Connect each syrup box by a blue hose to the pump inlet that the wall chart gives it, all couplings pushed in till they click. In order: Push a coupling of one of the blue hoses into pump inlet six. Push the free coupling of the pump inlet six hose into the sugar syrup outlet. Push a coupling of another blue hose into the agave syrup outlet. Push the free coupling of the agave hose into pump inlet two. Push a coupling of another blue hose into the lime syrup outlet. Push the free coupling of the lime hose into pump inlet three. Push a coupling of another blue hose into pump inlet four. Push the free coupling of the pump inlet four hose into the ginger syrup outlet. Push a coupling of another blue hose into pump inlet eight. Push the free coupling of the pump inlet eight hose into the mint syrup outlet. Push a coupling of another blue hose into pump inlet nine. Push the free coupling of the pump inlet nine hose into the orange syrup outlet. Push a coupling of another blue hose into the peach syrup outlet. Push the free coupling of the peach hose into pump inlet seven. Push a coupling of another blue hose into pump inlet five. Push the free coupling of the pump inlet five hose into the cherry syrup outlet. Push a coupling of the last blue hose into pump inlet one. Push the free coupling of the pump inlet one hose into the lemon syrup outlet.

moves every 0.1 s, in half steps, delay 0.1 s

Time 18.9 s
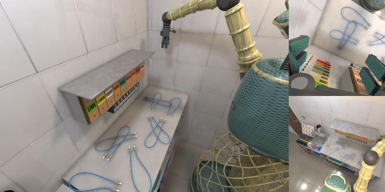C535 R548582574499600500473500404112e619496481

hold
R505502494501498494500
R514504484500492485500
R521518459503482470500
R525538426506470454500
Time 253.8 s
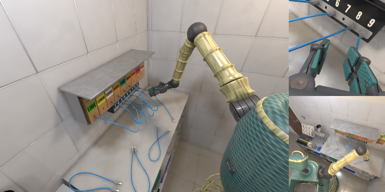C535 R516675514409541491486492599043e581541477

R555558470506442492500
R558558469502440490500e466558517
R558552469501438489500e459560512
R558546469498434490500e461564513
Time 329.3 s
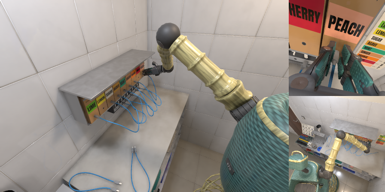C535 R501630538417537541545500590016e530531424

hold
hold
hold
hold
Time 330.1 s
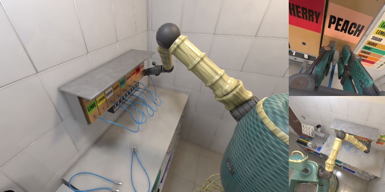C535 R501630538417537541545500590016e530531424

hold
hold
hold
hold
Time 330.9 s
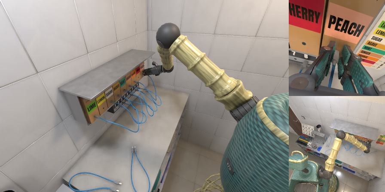C535 R501630538417537541545500590016e530531424

hold
hold
hold
hold
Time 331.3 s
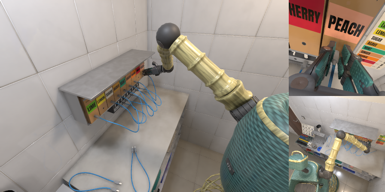C535 R501630538417537541545500590016e530531424

hold
hold
hold
hold
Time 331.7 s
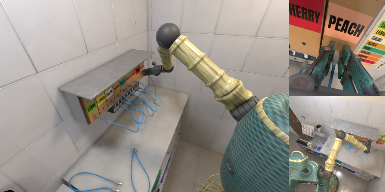C535 R501630538417537541545500590016e530531424

hold
hold
hold
hold
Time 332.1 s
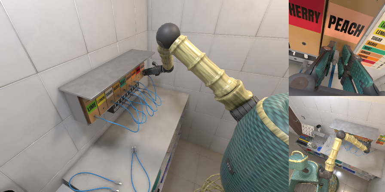C535 R501630538417537541545500590016e530531424

hold
hold
hold
hold
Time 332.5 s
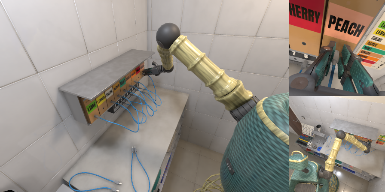C535 R501630538417537541545500590016e530531424

hold
hold
hold
hold
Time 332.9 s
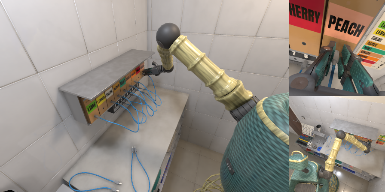C535 R501630538417537541545500590016e530531424

hold
hold
hold
hold
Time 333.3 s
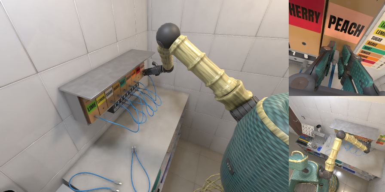C535 R501630538417537541545500590016e530531424

hold
hold
hold
hold
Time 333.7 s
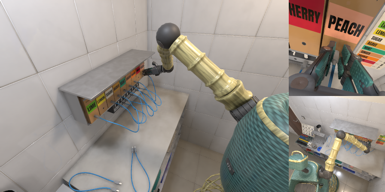C535 R501630538417537541545500590016e530531424

hold
hold
R500498500500500500526
hold
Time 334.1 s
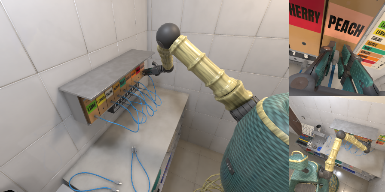C535 R501630538417537541545500590021e530531424

hold
hold
R502498496
R512494492
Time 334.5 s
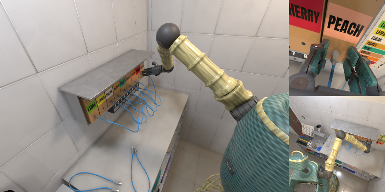C535 R501630538417537541545500590043e530531424

R524490487
R540482479e516478494
R554480474e520472494
R580498475e523482513
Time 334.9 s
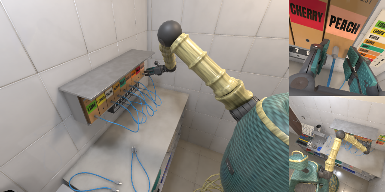C535 R510627534417537541545500589043e533527423

R600528484e524500539
R598568508e520530575
R580600532498500499500e516560600
R549618551499504497500e507580600
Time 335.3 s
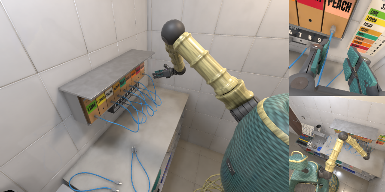C535 R529640535417537541545500589043e537532437

R520622562502510496500e499590588
R492618569503518499500e493594572
R476614572505524503500e491592558
R459606574507528503500e488590545
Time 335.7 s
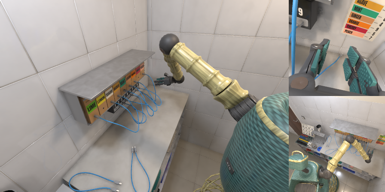C535 R529667550422536551555499584043e536552453

R449602578504528502500e487588538
R436596583495522496500e485584528
R424588584488514488500e488574521
R410578580482506483500e495562520
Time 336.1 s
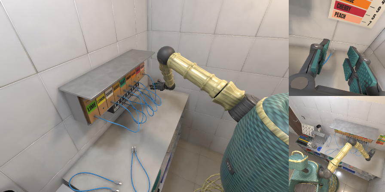C535 R516688569432540562567499575043e534570461

R402566574481502480500e501560522
R413556566483502484500
R427548553490504489500
R450532537494504495500
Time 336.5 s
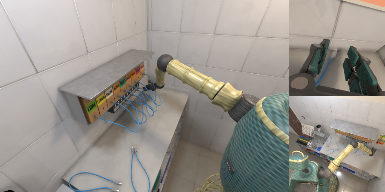C535 R498702584438554557568500574043e535584466

R467518518
R484504506500502500500
hold
hold
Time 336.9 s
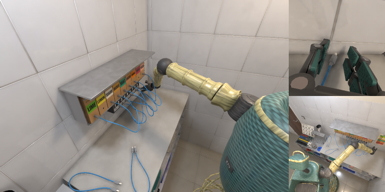C535 R494705588439555557569501573043e535587467

R498492490
hold
hold
R498496490
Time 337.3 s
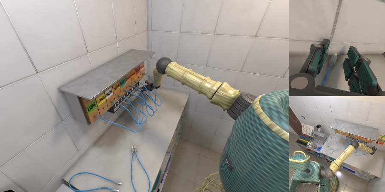C535 R494705587439555557569501573043e534586465

R497498488
R499498488
hold
hold
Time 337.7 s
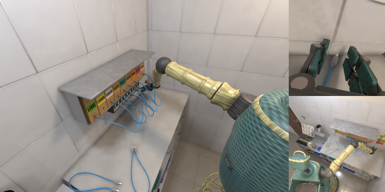C535 R494704586439555557569500573043e533585464

hold
hold
hold
hold
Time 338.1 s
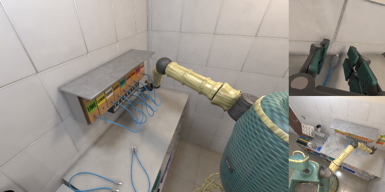C535 R494704585439555557569500573043e534586465

hold
hold
R499520502500502500487
R498536504502504501500e499536506
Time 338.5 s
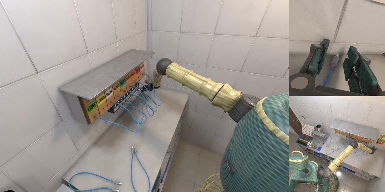C535 R493705585440555558569500572036e534589466

R497548505503504503500
R498550508503504503500
R497540507
R494526504
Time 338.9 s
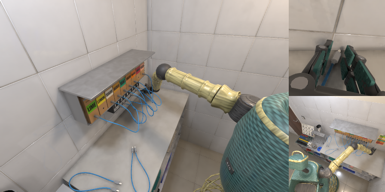C535 R493716588440553560571500570030e534600467

R494508499
R498500495
hold
hold
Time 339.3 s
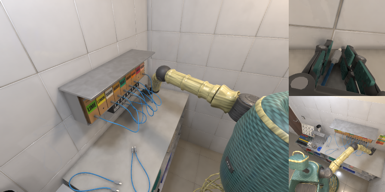C535 R492717588440553560571500570029e534601467

hold
R501500498500500500497
R501494498
R500486496502502501500
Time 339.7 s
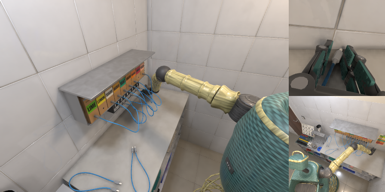C535 R492717588440553560571500570027e534601467

R502484490506506505500
R506488487511512509500
R504498491509510509500e486514487
R503510495
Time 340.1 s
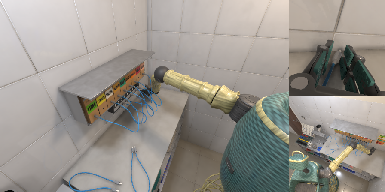C535 R493715586442546567575500566026e530601463

R501508498502500501500
hold
hold
hold
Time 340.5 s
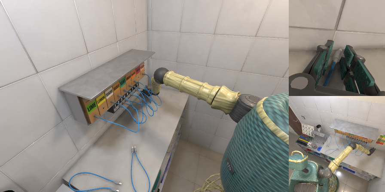C535 R493716586441546567575500566026e530603464

hold
hold
R501496498
R502498501
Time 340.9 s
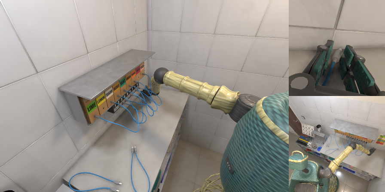C535 R493717586441546567575500566026e530603464

R502498501
hold
hold
hold
R501498498500500500474
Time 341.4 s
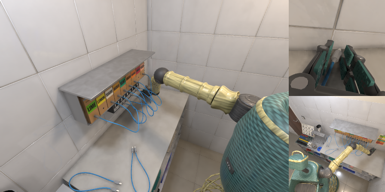C535 R493717587441546567575500566026e530603464

hold
hold
hold
hold
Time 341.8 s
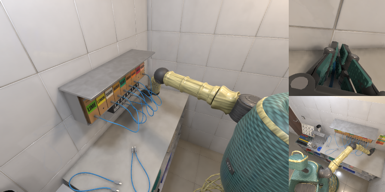C535 R493716587442546567575500566007e531604464

hold
hold
hold
hold
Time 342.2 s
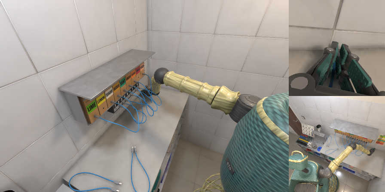C535 R493716587441546567575500566007e531604464

R503500497500500500522
R504498495
hold
hold
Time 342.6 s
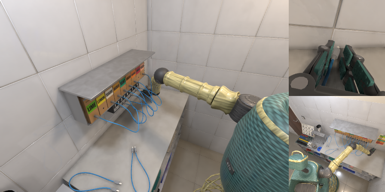C535 R494717586441546567575500566029e530603464

hold
hold
hold
hold
